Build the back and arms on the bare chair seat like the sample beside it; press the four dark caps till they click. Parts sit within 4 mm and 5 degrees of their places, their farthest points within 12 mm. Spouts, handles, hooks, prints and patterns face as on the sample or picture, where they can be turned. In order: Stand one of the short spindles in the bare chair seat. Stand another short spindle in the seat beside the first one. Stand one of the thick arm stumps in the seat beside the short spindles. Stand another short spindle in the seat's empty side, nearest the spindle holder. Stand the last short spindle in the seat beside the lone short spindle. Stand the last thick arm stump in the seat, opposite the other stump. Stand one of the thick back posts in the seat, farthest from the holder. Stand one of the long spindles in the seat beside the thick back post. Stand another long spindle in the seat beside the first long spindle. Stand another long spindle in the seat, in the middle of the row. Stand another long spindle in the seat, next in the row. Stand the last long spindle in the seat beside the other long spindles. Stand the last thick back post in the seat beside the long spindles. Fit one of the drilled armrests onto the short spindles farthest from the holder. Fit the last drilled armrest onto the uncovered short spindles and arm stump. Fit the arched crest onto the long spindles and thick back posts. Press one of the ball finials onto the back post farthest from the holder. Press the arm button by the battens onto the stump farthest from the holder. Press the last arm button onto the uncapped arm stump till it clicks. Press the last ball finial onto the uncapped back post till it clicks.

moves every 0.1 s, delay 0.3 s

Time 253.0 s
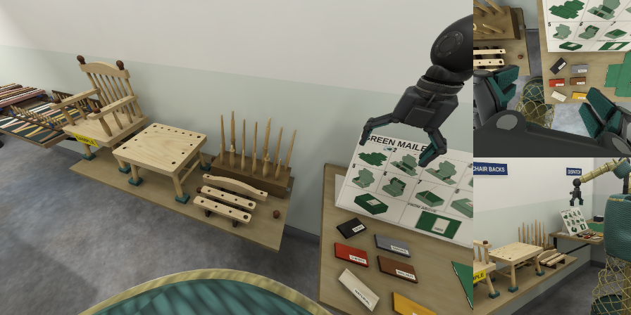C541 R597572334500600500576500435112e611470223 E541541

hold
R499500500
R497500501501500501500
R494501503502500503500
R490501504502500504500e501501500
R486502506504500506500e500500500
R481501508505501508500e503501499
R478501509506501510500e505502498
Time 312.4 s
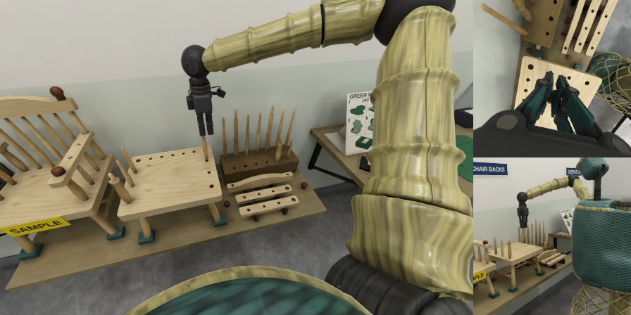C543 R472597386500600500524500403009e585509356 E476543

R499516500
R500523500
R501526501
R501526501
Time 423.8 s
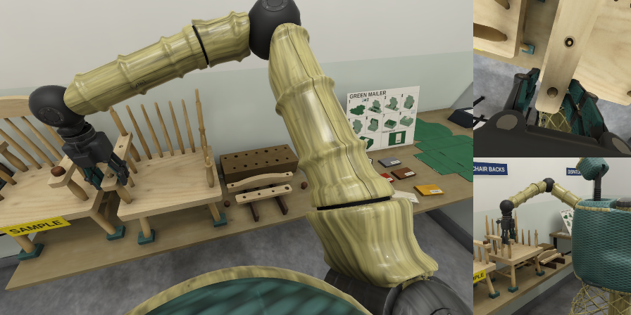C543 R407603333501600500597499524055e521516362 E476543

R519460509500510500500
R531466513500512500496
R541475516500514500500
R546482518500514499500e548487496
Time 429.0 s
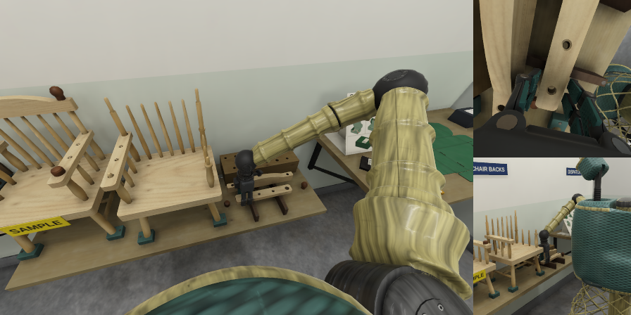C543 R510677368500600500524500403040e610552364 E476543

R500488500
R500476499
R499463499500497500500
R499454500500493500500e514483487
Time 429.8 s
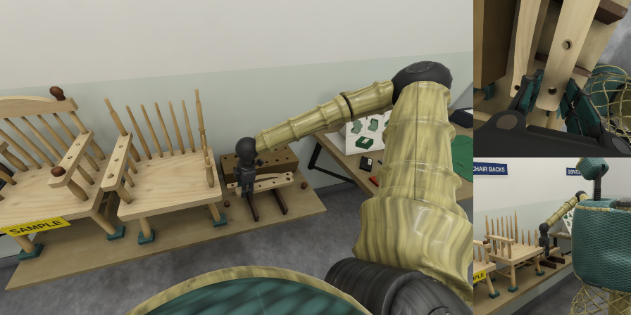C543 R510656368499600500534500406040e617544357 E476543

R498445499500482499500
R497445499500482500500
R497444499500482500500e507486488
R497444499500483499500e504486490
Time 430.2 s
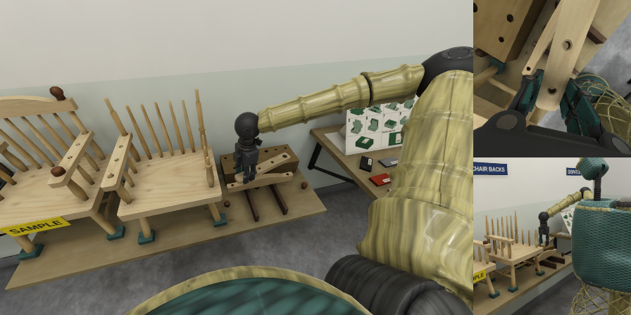C543 R509631367500600500558501418040e622535350 E476543

R496445499500483499500
R494445498500482499500
R493444497500482499500
R493445497500483499500
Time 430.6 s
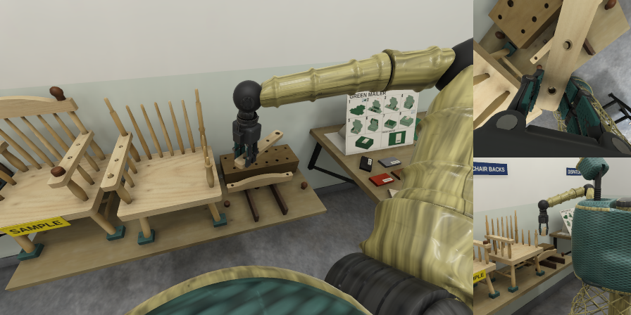C543 R508607367499600500577501437040e625529345 E476543

R491446497500483500500
R489446496500482500500
R487446494500482500500
R485448492500483499500
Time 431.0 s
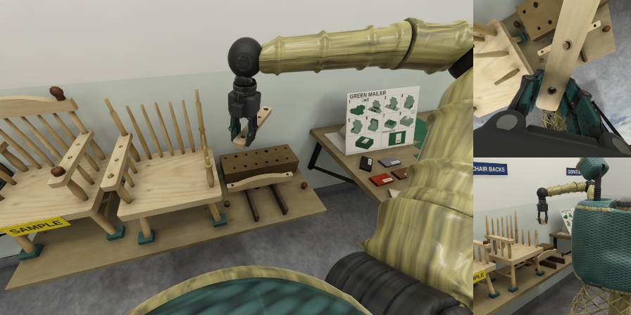C543 R505582365500600500592500460040e624521342 E476543

R480450490501483499500
R475453488501483500500
R468461484500483500500
R463472481500483500500
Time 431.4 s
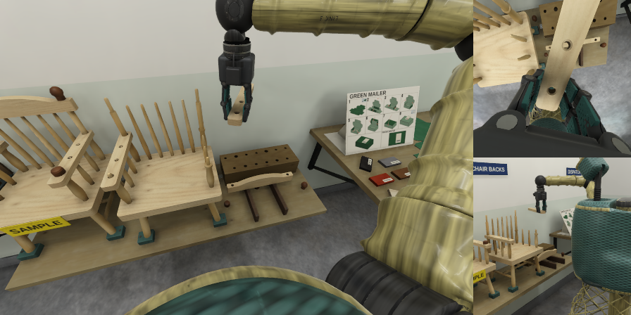C543 R498559362500600500599500487040e617511341 E476543

R462491481500485500500
R466507483500487500500
R478517489500489501500
R489520495500492501500
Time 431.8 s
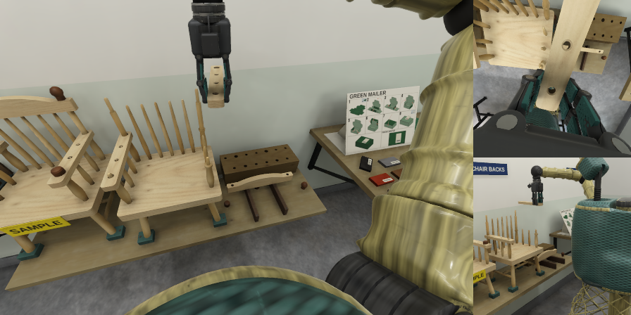C543 R483547354501600500599499512040e603501343 E476543

R497516498
R499509499
R500503500
R500501500501500500500
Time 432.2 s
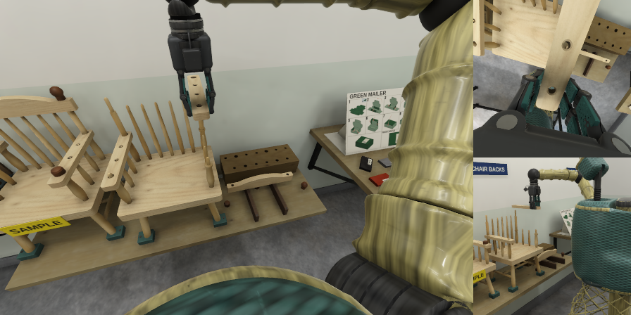C543 R477555351500600499597500524040e597502346 E476543

R500500500
hold
R500501500
R501509500501500500500
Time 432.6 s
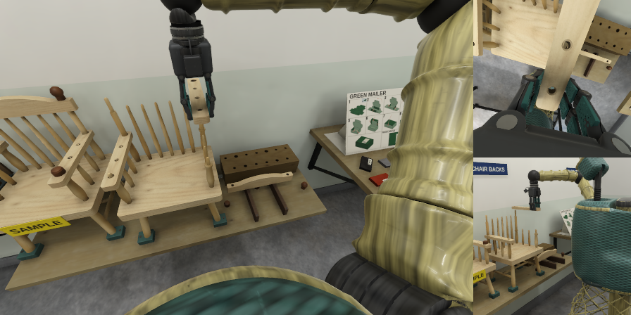C543 R477556351500600500597500524040e597503346 E476543

R502519501
R502527501501501501500
R501530501
R500525500501500500500
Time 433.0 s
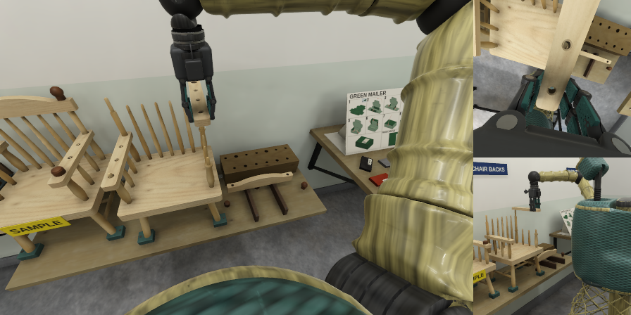C543 R477560351500600500597500524040e598504347 E476543

R500519500
R499519499
R499523499
R499531499
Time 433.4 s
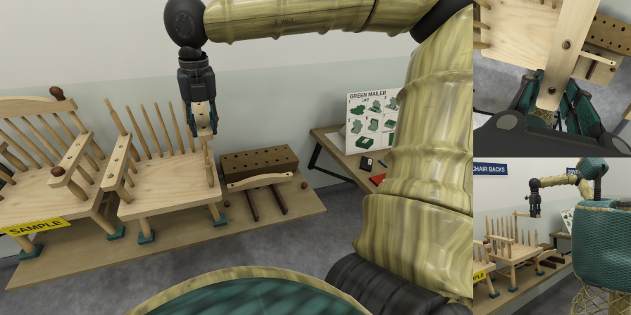C543 R478572351500600501597500523040e598508350 E476543

R498537498e497515512
R498534498e497514511
R499527499
R499519499
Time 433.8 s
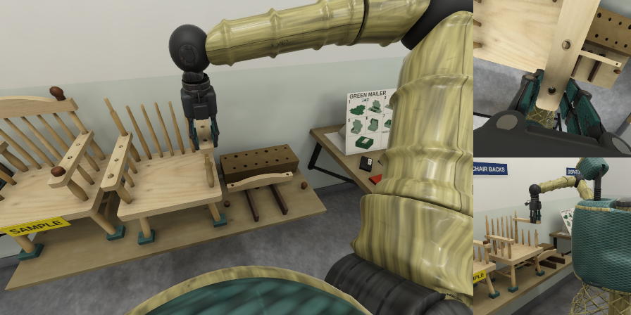C543 R477585351500600501597500523040e597512354 E476543

R500515499
R500514499
R500515499
R500519499
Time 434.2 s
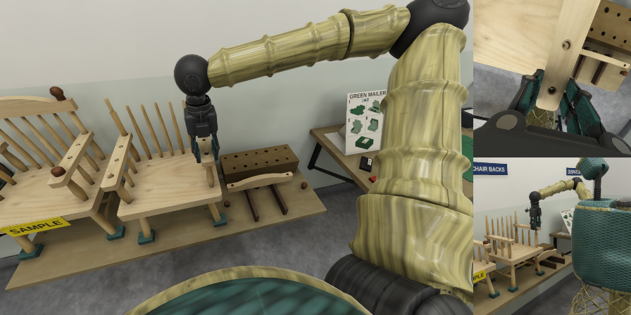C543 R477595351500600501597500523040e595516356 E476543

R500520500
R500520500
R501519500
R501519500
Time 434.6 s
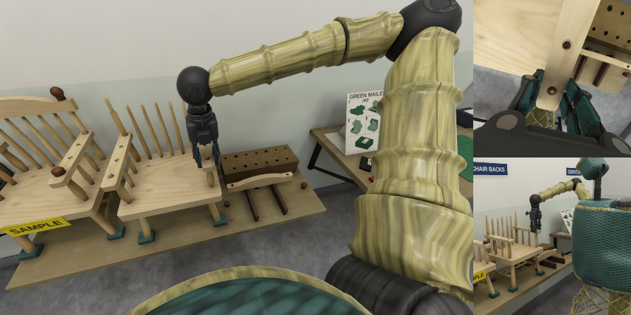C543 R477601351500600501597500523040e595518358 E476543

hold
hold
hold
R501508500
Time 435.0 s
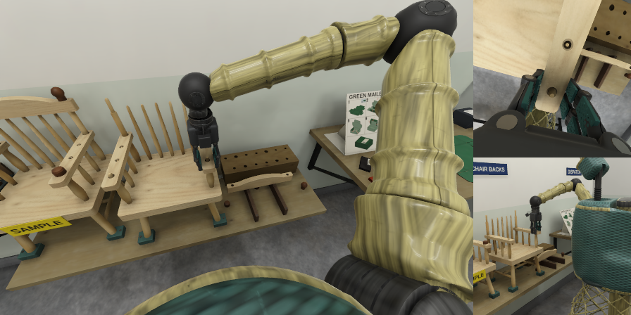C543 R477602352499600502597500523041e594518359 E476543

R500502500499500499515
R500501499
R500500499
hold
R500497500
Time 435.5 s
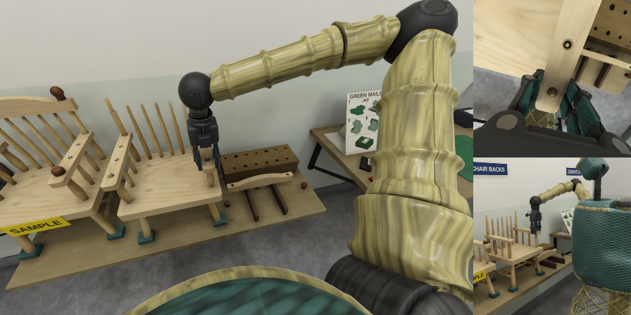C543 R477602351500600502597500523044e594518358 E476543

R500489500
R500477500500501500500
R502464502500505500500
R506456506500510500500
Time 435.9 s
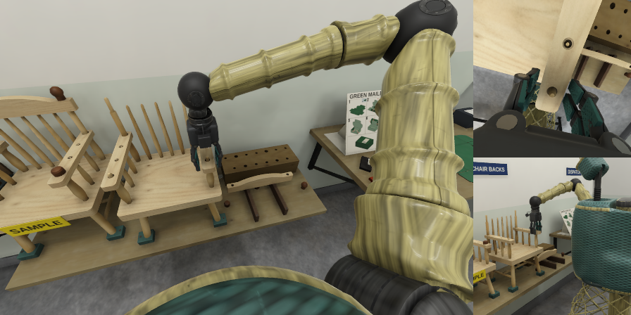C543 R477602351500600501597500524056e595517357 E476543

R514457512499515500500
R523463520499518500486
R531475526500519500500
R535487530500519500500
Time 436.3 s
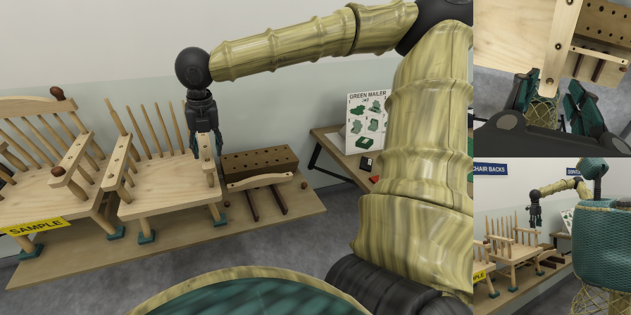C543 R479585353500600501599500513056e601512352 E476543

R537500531500519499500
R537511531500519499500
R534522529500519499500
R531530526501519499500
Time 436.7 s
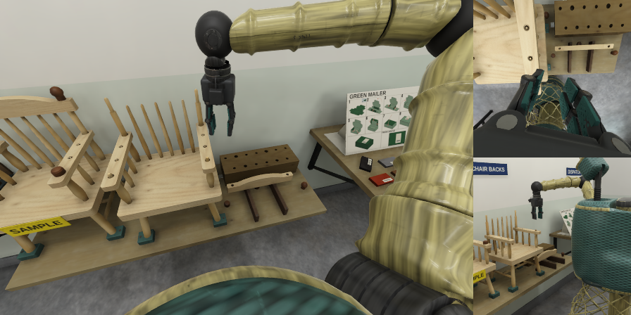C543 R493576365499600500599501484042e614515346 E476543

R526536523501519500500
R522540519500519500500
R519544515500518499500
R515547513501518499500e509522504
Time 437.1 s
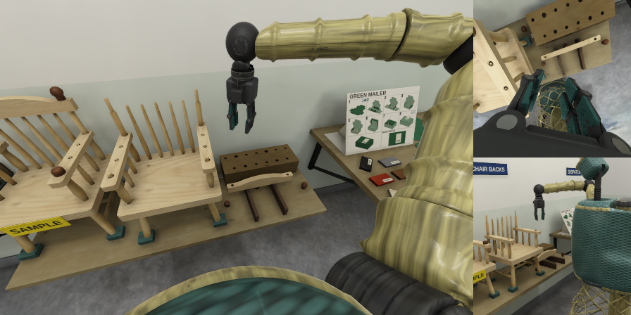C543 R508586377500600500590500456042e625524343 E476543

R512548510501519500500e507520504
R509548507500519500500e503516505
R507549505500518500500
R505550504501518500500
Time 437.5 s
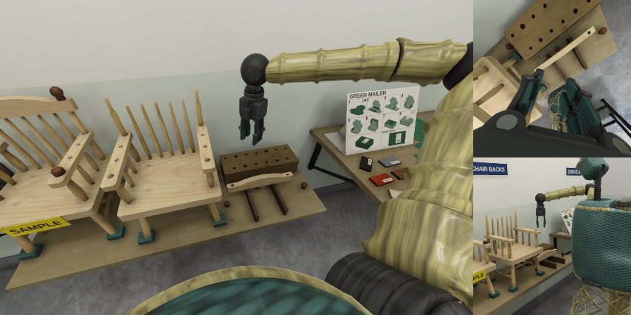C543 R516606384500600500573500432042e629533344 E476543

R504549502501519500500
R502548501500519500500
R501546501500517500500
R501540501501515500500
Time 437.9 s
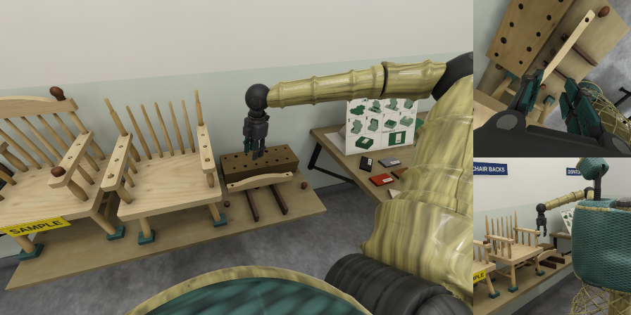C543 R519628387500600500551500414042e628539348 E476543

R501530500501511500500
R500519499500506501500
R499511499500503500500
R499506500
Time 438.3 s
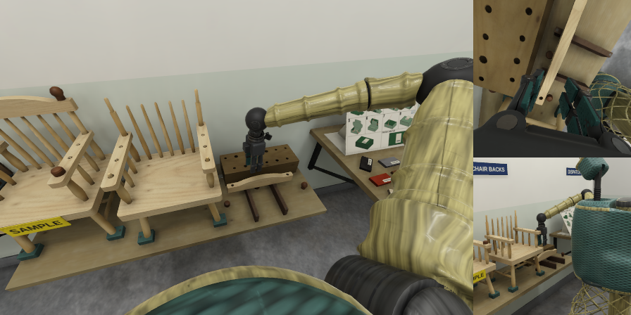C543 R520647387500600500528500404042e624543352 E476543

R499502500
hold
hold
hold
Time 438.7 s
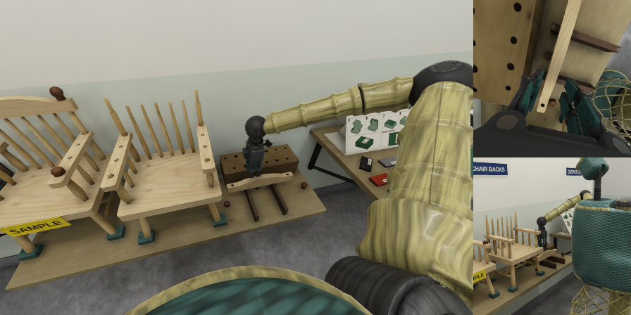C543 R519652387500600500524500403042e623544353 E476543

R505506501
R511512502
R519516504e516515493
R524517505500500501500e519517490
R520520505e513513493
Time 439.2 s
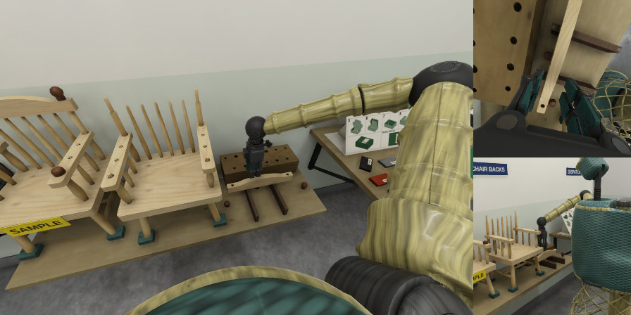C543 R521654388500600500524500403042e625546353 E476543

R512522503
R504521501
R501518500
R500515499
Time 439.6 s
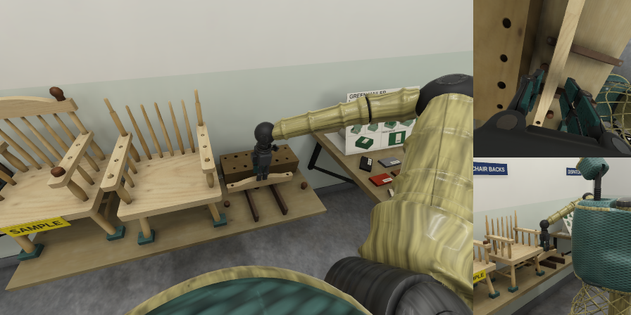C543 R529662390499600500524500403042e630552350 E476543

R500513499
R500507500
hold
hold
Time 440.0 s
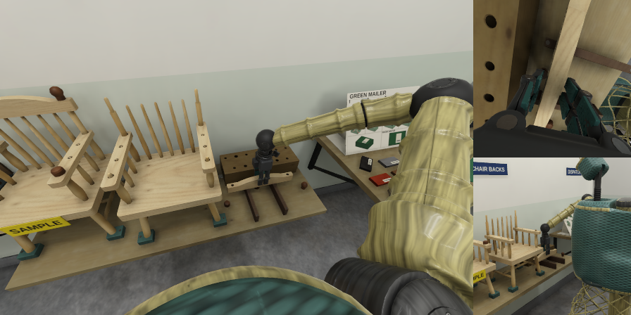C543 R530670390500600500524500403042e628554352 E476543

R499499499500500500460
hold
hold
hold
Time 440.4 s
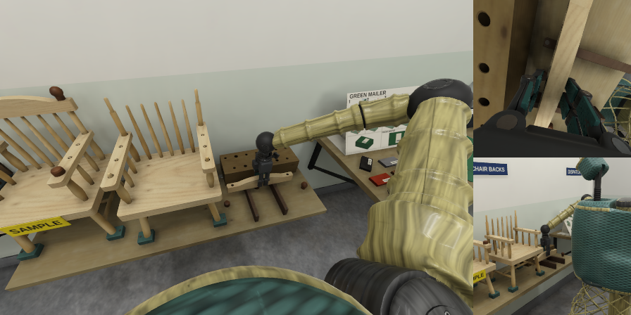C543 R530671390499600500524500403042e628554352 E476543

hold
hold
R500494500
R500483500
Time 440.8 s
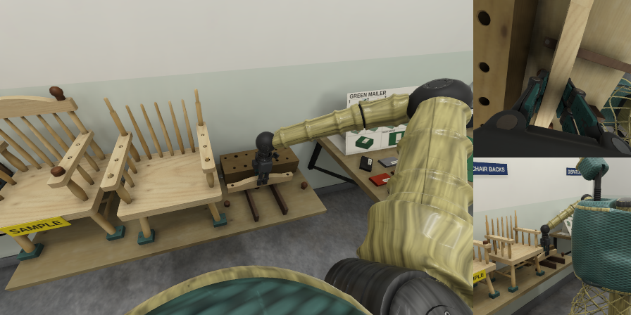C543 R530671390499600500524500403025e628554352 E476543

R499469500
R499455500
R498448500
R498446500e511488487
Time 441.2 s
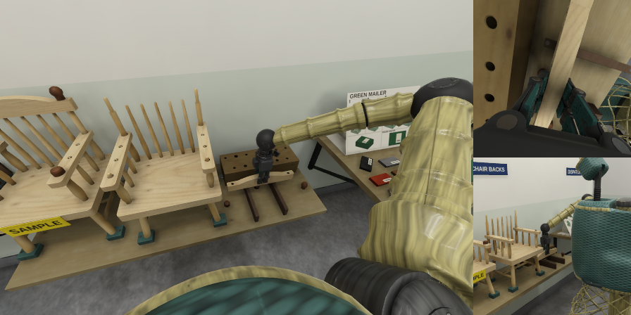C543 R530664390499600500524500403026e630552350 E476543

R498446501e508489489
R497445502e506487490
R496445503
R495446503
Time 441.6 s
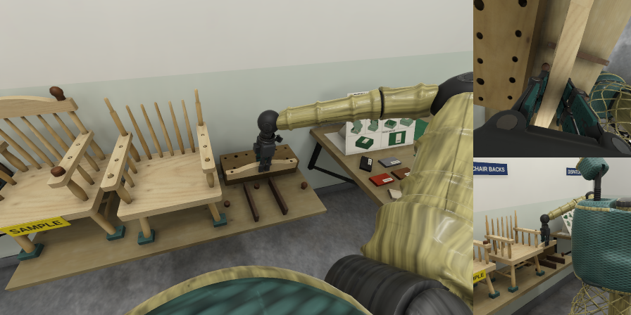C543 R530642390499600500524500403026e635546344 E476543

R493445504
R492446504
R489446505
R485447506
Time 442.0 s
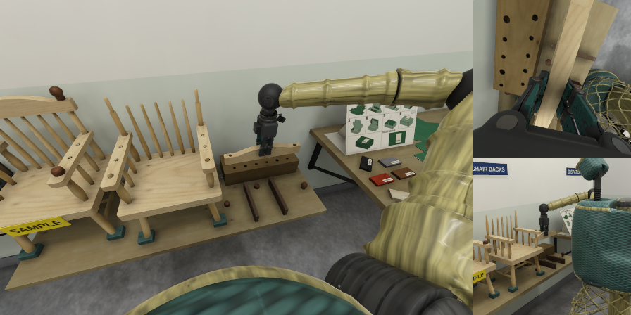C543 R528618392499600500524500403026e636539341 E476543

R481449506
R477451506
R473453506
R469456506e471475509
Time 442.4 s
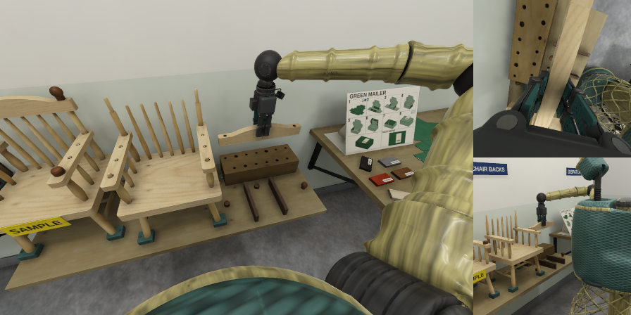C543 R523595394499600500524500403026e631529341 E476543

R465459505
R462462504
R460464502501500500500
R459465501
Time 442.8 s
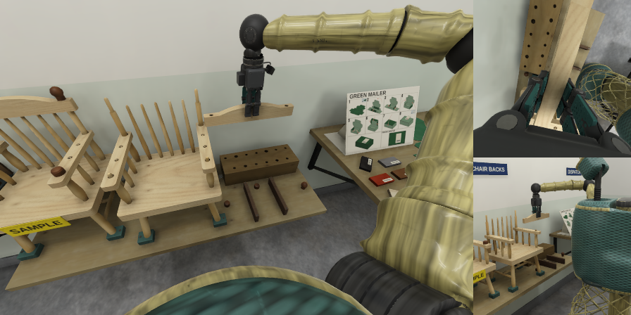C543 R509576396500600500524500403026e618517344 E476543

R458467501
R457468500
R455469499
R454470498
